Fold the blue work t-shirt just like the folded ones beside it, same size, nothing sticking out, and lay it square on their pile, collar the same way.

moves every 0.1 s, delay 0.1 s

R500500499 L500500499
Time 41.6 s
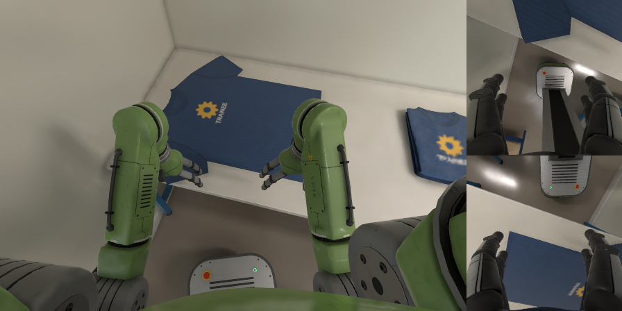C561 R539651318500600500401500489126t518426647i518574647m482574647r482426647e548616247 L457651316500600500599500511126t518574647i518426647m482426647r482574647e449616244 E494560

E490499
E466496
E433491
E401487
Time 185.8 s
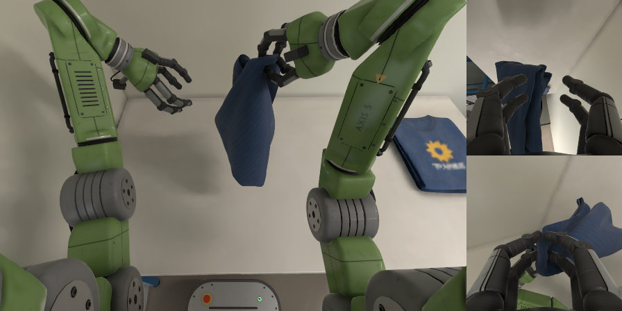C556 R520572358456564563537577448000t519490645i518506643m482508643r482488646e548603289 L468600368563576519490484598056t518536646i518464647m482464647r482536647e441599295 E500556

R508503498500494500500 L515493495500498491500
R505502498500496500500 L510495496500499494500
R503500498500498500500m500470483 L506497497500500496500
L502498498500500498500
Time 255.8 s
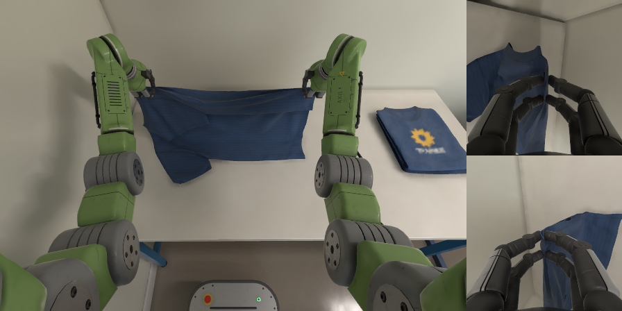C556 R568637416499585553500553415000t519491645i518506644m482508644r482492645e558612311 L423637416500584554500446584002t519510645i518492644m482492644r482509645e437610311 E500556

R500500487 L500498487
R501500483499500500500 L500500484499500500500
R501502480 L500501481
R500503478498500500500 L500504478498500500500
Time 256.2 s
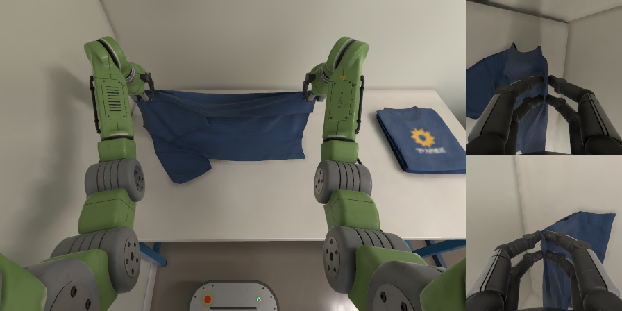C556 R568637411499585552500552415000t519491645i518506644m482508644r482492645e558615308 L423637411500585553500447585002t519510645i518492644m482492644r482509645e437613308 E500556

R500506476 L500506476
R500509476498500500500 L500508475498500500500
R500512476497500500500 L500512475497500500500
R500516477497500500500 L500517477497500500500
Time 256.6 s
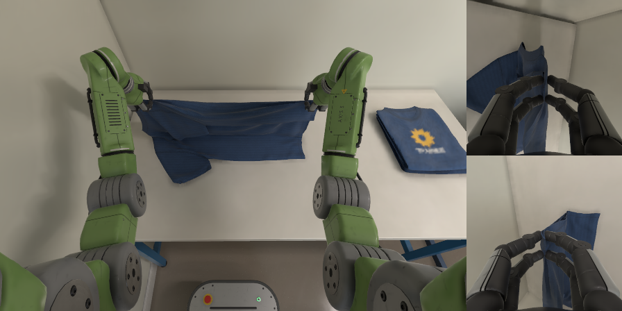C556 R568640402499586551500551414000t519491645i518506644m482508644r482492645e558621301 L423640402500586551500449586002t519510645i518492644m482492644r482509645e438618301 E500556

R500521478497500500500 L500521479497500500500
R500523478497500500500 L500522479497500500500
R500522479497500500500 L500522479497500500500
R500521479497500500500 L500522478497500500500
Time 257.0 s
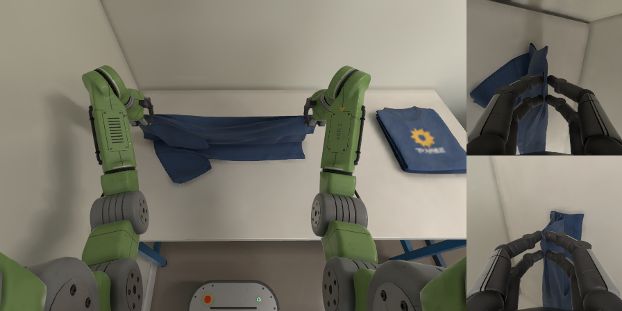C556 R568650391499588547500547412000t519491645i518506644m482508644r482492645e557628292 L423650391500588547500453588002t519510645i518492644m482492644r482509645e439626292 E500556

R500521478497500500500 L500521478497500500500
R500520478497500500500 L500520478497500500500
R500520478497500500500 L500520479497500500500
R500521478497500500500 L500520479497500500500
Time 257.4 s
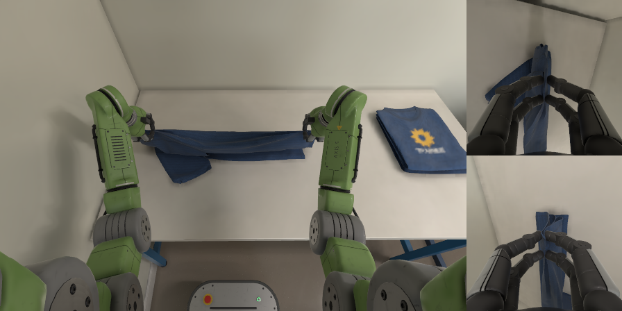C556 R568659382499590543500543410000t519491645i518506644m482508644r482492645e556634284 L423659382500590543500457590002t519510645i518492644m482492644r482509645e441631284 E500556

R500521479497500500500 L500521478497500500500m500529482
R500520479497500500500 L500520478497500500500
R501519478497500500500 L500520478497500500500
R500520477497500500500 L500519478497500500500
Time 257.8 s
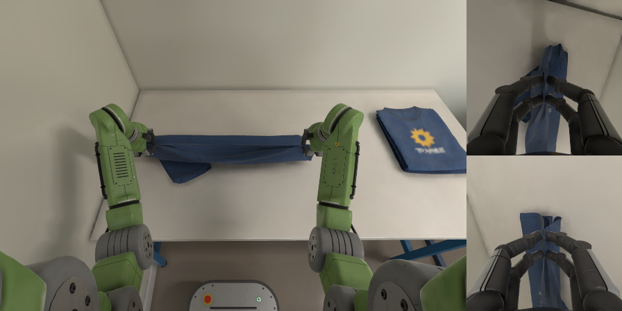C556 R568669373499592539500539408000t519491645i518506644m482508644r482492645e554638276 L423669373500592539500461592002t519510645i518492644m482492644r482509645e442635276 E500556

R500519477497500500500 L500519478497500500500
R500518478497500500500 L500518479497500500500
R500517480497500500500 L500517479497500500500
R500515482 L500515482
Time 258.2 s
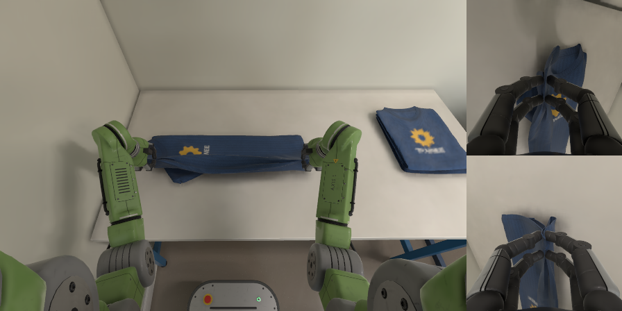C556 R568677363499594535500535406000t519491645i518506644m482508644r482492645e553641268 L423677364500594535500465594002t519510645i518492644m482492644r482509645e444639269 E500556

R500512485499500500500 L500512485498500500500
R500509488499500500500 L500509488
R500507490499500500500 L500507490
R500505493499500500500 L500505493
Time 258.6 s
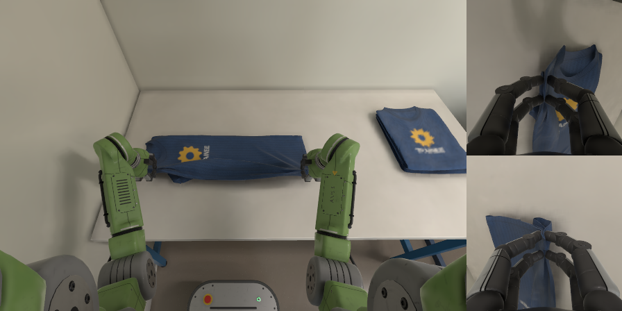C556 R568682358499594534500534406000t519491645i518506644m482508644r482492645e552642264 L423682358500594533500467594002t519510645i518492644m482492644r482509645e445640265 E500556

R500503495 L500502495
hold
hold
hold
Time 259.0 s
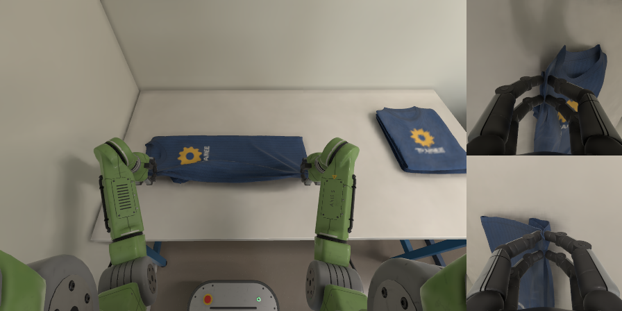C556 R568684356499595533500533405000t519491645i518506644m482508644r482492645e552643262 L423683356500594533500467594002t519510645i518492644m482492644r482509645e445641263 E500556

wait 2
R500501498m500470481 L500501498
R501503496 L500504496
R501506492 L500507493
R500508490501500500500 L500508490
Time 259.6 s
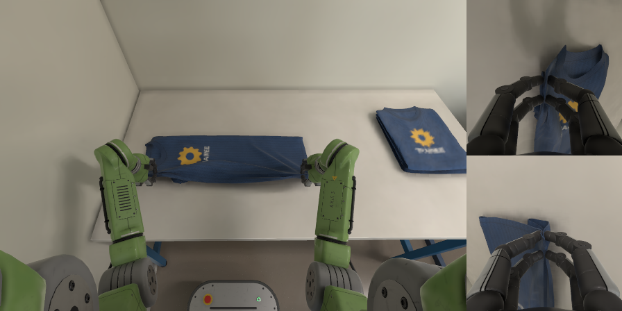C556 R568685355499595533500533405000t519491645i518506644m482508644r482492645e552643261 L423685355500594533500467594002t519510645i518492644m482492644r482509645e445641262 E500556

R500510489 L500510488501500500500
R500511488501500500500 L501511488
R500510488502500500500 L500510489502500500500
R500511488 L500510488502500500500
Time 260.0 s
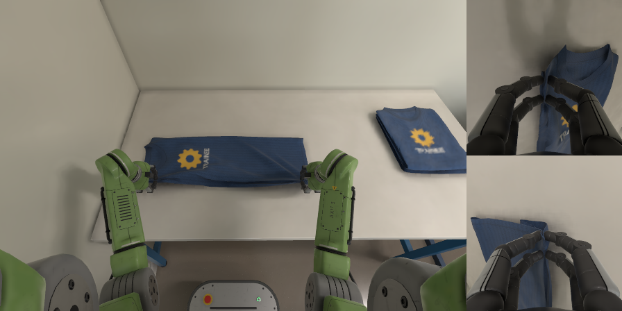C556 R568689350499594534500534406000t519491645i518506644m482508644r482492645e551644256 L423689351500594534500466594002t519510645i518492644m482492644r482509645e447642258 E500556

R500510489502500500500 L500510488502500500500
R500509489502500500500 L500509489502500500500
R500507491502500500500 L500506492
R500504494 L500505494501500500500
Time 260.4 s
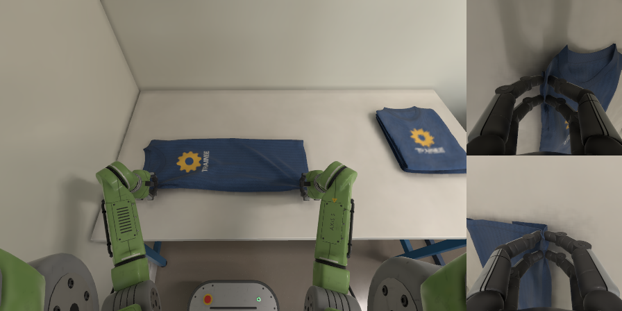C556 R568694346499593537500537407000t519491645i518506644m482508644r482492645e549646249 L423694346500593537500463593002t519510645i518492644m482492644r482509645e449644251 E500556

R500501497501500500500 L500502497
hold
hold
hold
hold
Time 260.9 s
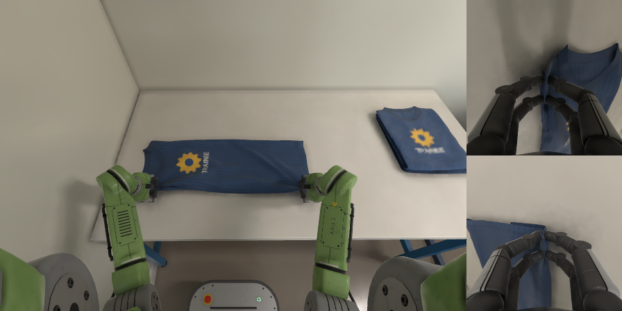C556 R568695345499593538500538407000t519491645i518506644m482508644r482492645e549646248 L423695346500593538500462593002t519510645i518492644m482492644r482509645e449644250 E500556

R500498500 L500498500
R500496502 L500496502
R500493505 L500493505
R501490508499500500500 L500489507
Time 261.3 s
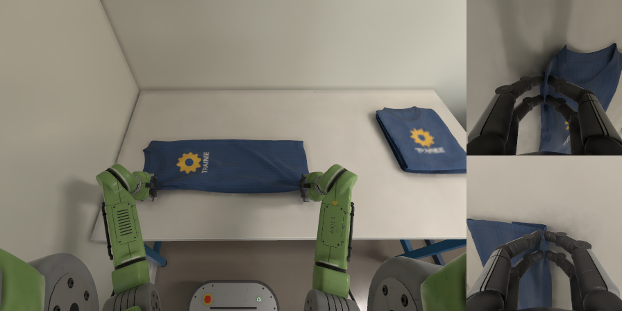C556 R568693347500593538500538407000t519491645i518506644m482508644r482492645e549646249 L423693347500593538500462593002t519510645i518492644m482492644r482509645e449644251 E500556

R501486511 L499486510499500500500
R501482513499500500500 L499483513
R501480516 L499480517499500500500
R501477519 L500477519
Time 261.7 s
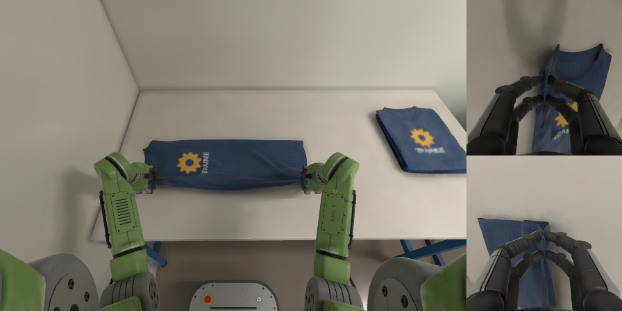C556 R568686353499593536500536407000t519491645i518506644m482508644r482492645e551644257 L422686353500593537500463593002t519510645i518492644m482492644r482509645e446642258 E500556

R500475522 L500475521
R500473524 L500473523
R500473524501500500500 L500473524501500500500
R500473524 L500473524502500500500
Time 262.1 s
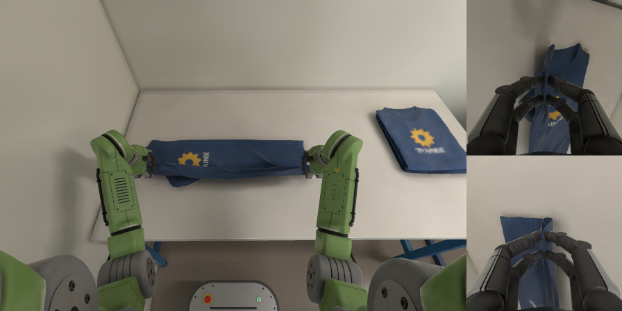C556 R568676362499593536500536407000t519491645i518506644m482508644r482492645e553642265 L422676362500593536500464593002t519510645i518492644m482492644r482509645e444639266 E500556

R500474524502500500500 L500473524502500500500
R500473524 L500473524502500500500
R501473523502500500500 L500473523502500500500
R500472523502500500500 L500472523502500500500
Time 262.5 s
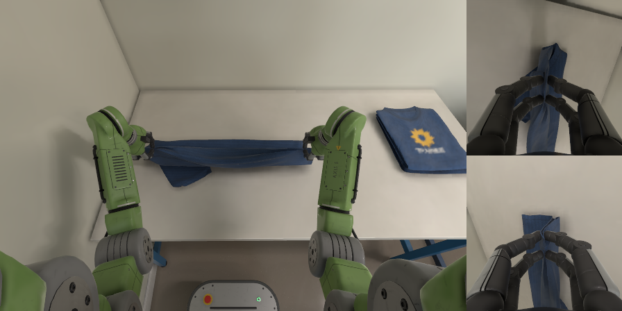C556 R568665372500592538500538408000t519491645i518506644m482508644r482492645e555637277 L422665373500592539500461592002t519510645i518492644m482492644r482509645e442635277 E500556

R500471522503500500500 L500471522503500500500
R500469521504500500500 L500469521503500500500
R501469520504500500500 L500468520504500500500
R501469521504500500500 L500469521504500500500
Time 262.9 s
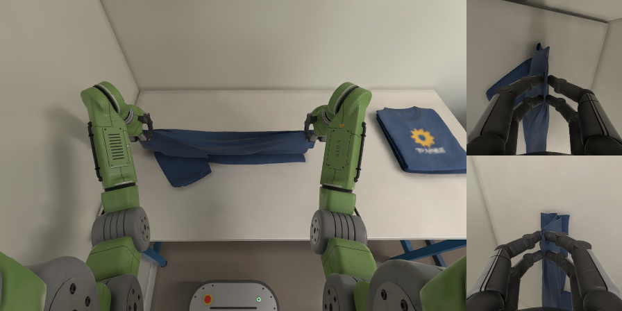C556 R568653383500591542500542409000t519491645i518506644m482508644r482492645e556631286 L422652383500591542500458591002t519510645i518492644m482492644r482509645e440628287 E500556

R500471522504500500500 L500472522504500500500
R500473523504500500500 L500473523504500500500
R500477524504500500500 L500477524504500500500
R500481525503500500500 L500481525504500500500
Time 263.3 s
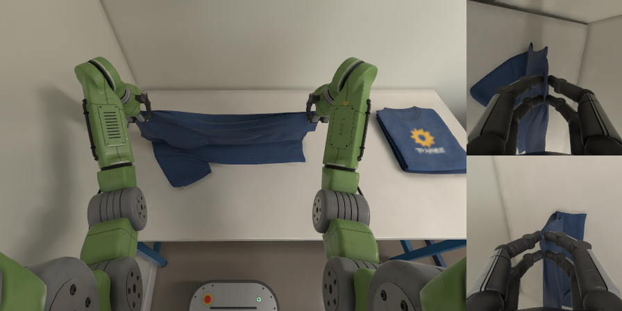C556 R568641393500588547500547412000t519491645i518506644m482508644r482492645e557624296 L422641393500588547500453588002t519510645i518492644m482492644r482509645e438621296 E500556

R500485526503500500500 L500485526504500500500
R500487527504500500500 L500487526
R500491524 L501490524503500500500
R500493521503500500500 L500492521503500500500
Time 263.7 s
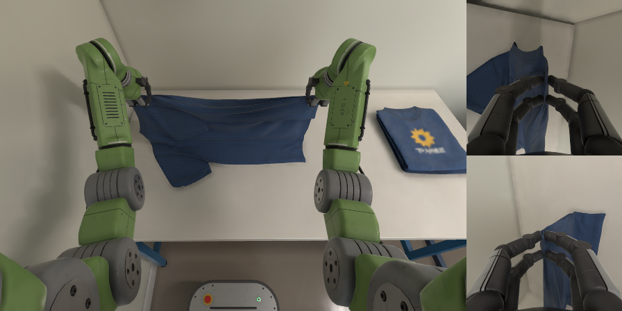C556 R568634407499586551500551414000t519491645i518506644m482508644r482492645e558615306 L422634407500586551500449586002t519510645i518492644m482492644r482509645e437613306 E500556

R500494517 L500495517
R500495512502500500500 L500495512502500500500
R501497507 L500497507
R501498504 L500498504
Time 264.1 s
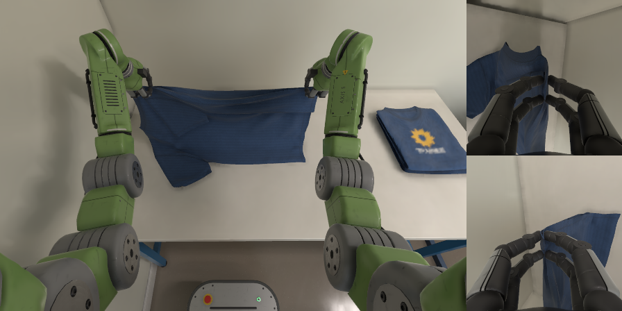C556 R568633413499585552500552415000t519491645i518506644m482508644r482492645e558612310 L422633413500585553500447585002t519510645i518492644m482492644r482509645e437610310 E500556

R500499501501500500500
hold
L500499499501500500500
hold
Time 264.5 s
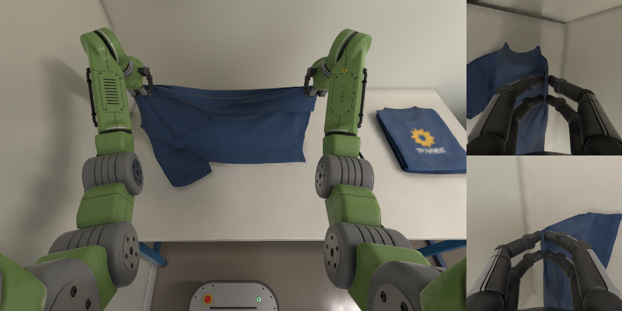C556 R568633414499585553500553415000t519491645i518506644m482508644r482492645e558612311 L423633414500585553500447585002t519510645i518492644m482492644r482509645e437609310 E500556

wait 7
L500499498
R501499497 L500499496
R501499494 L500499494
R500499490 L500499490
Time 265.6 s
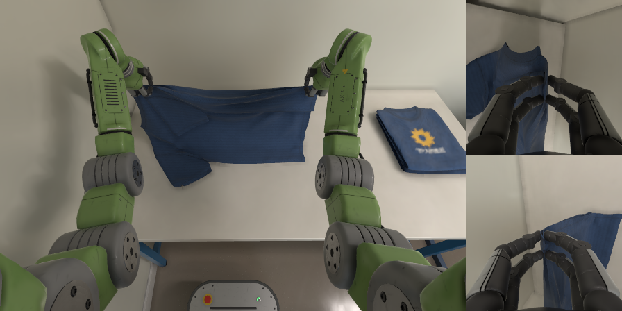C556 R568633413499585553500553415000t519491645i518506644m482508644r482492645e558612310 L423633414500585553500447585002t519510645i518492644m482492644r482509645e437610310 E500556

R500499486499500500500 L500499486499500500500
R500500482498500500500 L500500482498500500500
R501501479498500500500 L500500478498500500500
R500503475498500500500 L500503475498500500500
